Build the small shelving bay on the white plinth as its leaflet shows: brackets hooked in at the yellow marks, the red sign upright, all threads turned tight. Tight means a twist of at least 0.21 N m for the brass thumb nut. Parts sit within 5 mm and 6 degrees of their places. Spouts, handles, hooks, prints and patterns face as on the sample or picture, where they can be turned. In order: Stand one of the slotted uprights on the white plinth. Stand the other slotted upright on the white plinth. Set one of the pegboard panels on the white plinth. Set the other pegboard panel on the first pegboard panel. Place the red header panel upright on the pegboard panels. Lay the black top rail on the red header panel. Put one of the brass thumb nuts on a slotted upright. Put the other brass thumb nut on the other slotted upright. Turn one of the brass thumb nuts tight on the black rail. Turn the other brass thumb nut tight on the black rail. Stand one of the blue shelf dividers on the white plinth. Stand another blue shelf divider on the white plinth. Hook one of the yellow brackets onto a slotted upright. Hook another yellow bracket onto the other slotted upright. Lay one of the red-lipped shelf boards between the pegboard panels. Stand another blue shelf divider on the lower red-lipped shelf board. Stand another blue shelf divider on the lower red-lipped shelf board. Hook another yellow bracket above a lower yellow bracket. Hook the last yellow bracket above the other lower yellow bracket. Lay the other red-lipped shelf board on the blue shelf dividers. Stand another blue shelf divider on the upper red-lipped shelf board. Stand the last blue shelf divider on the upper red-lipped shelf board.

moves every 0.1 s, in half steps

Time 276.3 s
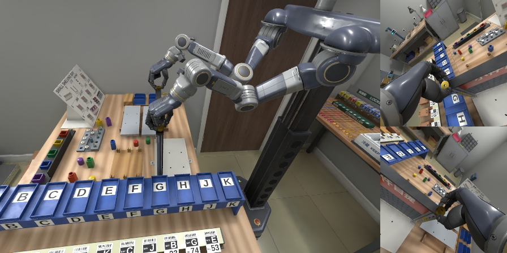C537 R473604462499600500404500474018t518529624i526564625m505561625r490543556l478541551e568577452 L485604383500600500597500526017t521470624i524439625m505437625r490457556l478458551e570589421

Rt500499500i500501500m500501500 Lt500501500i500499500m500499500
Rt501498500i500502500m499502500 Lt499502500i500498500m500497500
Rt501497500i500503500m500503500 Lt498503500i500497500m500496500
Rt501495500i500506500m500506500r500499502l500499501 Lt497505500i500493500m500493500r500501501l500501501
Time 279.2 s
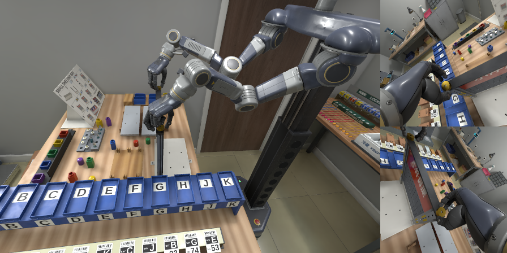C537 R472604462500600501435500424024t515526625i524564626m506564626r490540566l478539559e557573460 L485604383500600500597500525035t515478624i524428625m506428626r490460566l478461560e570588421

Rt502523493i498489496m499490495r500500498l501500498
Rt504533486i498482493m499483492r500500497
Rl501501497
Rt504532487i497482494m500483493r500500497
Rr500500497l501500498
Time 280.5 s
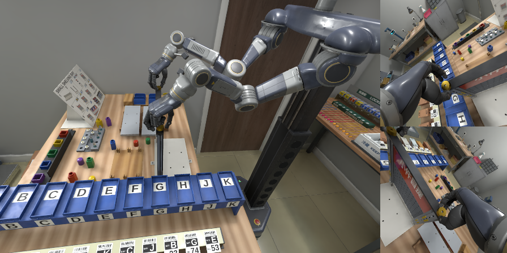C537 R473604462500600500419500441018t511529624i525561625m507564626r490541557l478541552e561575457 L485604383500600500597500525035t515478624i524428625m506428626r490460566l478461560e570588421

R502498500500526500500t509532486m498482491r500501499
R502498500500528500500
R504498500502528500500t513532487m498481491r500502499
R504498500502526500500e515500487
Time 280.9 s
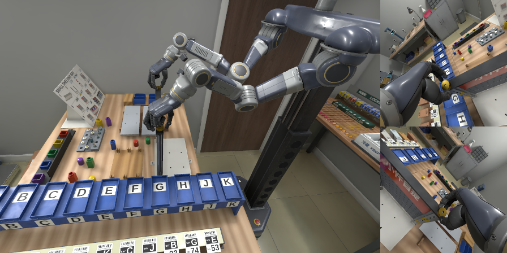C537 R473604462500600501409500458018t507529623i525560625m505564625r490542556l478542551e565577454 L485604383500600500597500525035t515478624i524428625m506428626r490460566l478461560e570588421

R504498500500526500500t516532486
R504498500500526500500
R504498498500522500500t517533486
R504498496500516500500
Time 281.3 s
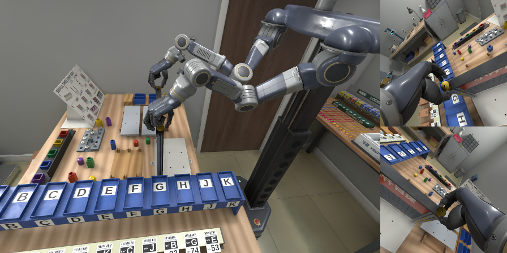C537 R473604462500600500404500473017t508530623i525561625m505562625r490543556l478542551e568577452 L485604383500600500597500525035t515478624i524428625m506428626r490460566l478461560e570588421

Rt518533486i496483493
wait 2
Rt511529488i496486494m500485493
Rt505513497i498494498m500494498
Rt499500500i500501500m500501500
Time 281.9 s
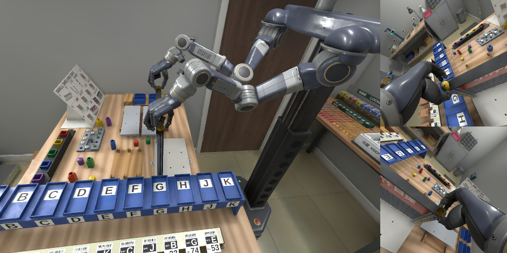C537 R473604462500600500403500475019t513528624i524561625m505563625r490543556l478542551e568577452 L485604383500600500597500525035t515478624i524428625m506428626r490460566l478461560e570588421

Rt500498500i501502500m500502500
Rt500497500i500503500m500502500
Rt501496500i500504500m500503500
Rt502493500i500509500m501508500r500499504l500499503
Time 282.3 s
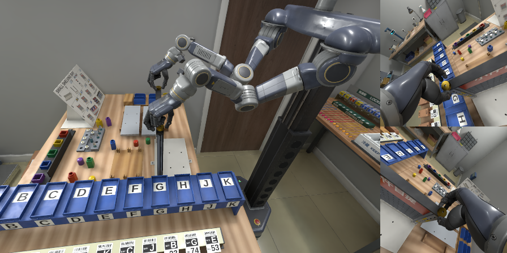C537 R473604461500600500403500475025t513525624i525564625m505566626r490543556l478542551e568577452 L485604383500600500597500525035t515478624i524428625m506428626r490460566l478461560e570588421

Rt502496500i499507500
Ri499505500m501504499r500498507l501498506
Rl500499504
Rt501501500m501499500r499500503l500500503
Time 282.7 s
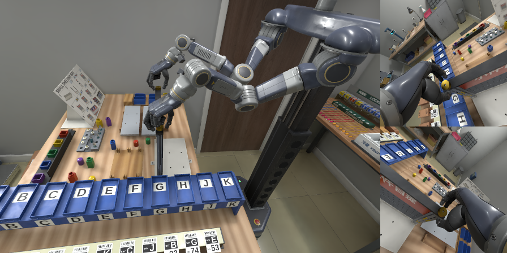C537 R473604461500600501403500475036t514521624i524571625m506572625r490541562l479540556e568577451 L485604383500600500597500525035t515478624i524428625m506428626r490460566l478461560e570588421

Rr500500502l500500502
Rr500500502
R502498502500486500500
R502498502500466500500r500500502l500500501
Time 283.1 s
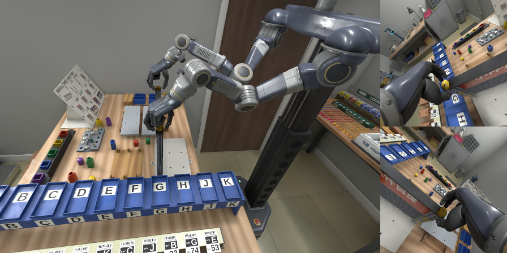C537 R473604461500600501405500468035t515522624i524571625m506572625r490541565l478540558e568577452 L485604383500600500597500525035t515478624i524428625m506428626r490460566l478461560e570588421

R502498504500448500500r500499501e464486521
R499498506500436500500
R500498504498438500500
R502498504498448500500l501499501
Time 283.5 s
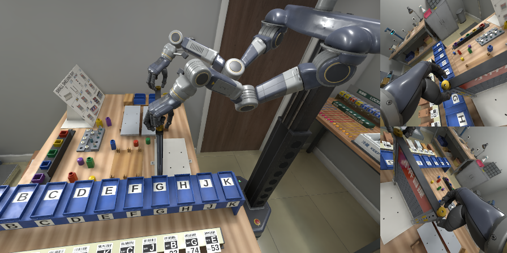C537 R472604462500600500428500431035t515522624i524571625m507572625r490540566l478540559e559574458 L485604383500600500597500525035t515478624i524428625m506428626r490460566l478461560e570588421

R504498502500468500500
hold
hold
Rt500502500i500498500m500497500
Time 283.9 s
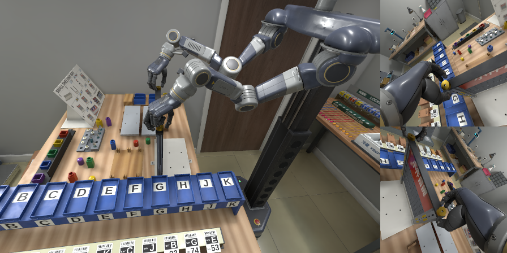C537 R473604462500600501435501424035t515522624i524571625m507572625r490540566l479539560e557573460 L485604383500600500597500525035t515478624i524428625m506428626r490460566l478461560e570588421

Rt500504500i500496500m500495500
Ri500496500m500495500
Rt500504500i500496500m500495500
Rt500503500i500496500m500495500
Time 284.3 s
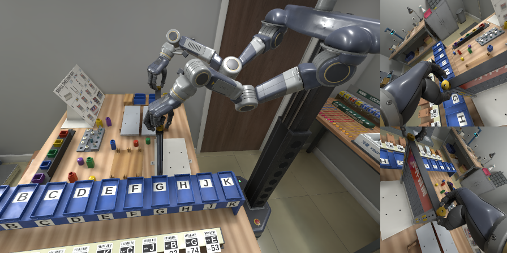C537 R472604462500600501435501424025t515526624i524567625m506566626r490540566l479539560e557573460 L485604383500600500597500525035t515478624i524428625m506428626r490460566l478461560e570588421

Rt500503500i500496500m500495500
Rt500501500i500496500m500500499
Rt500499500i500498500m500500499
Rt501511498i499496499m499494498r500501499l500500499
Rt502522493i498491497m499488496r500500497l500500497
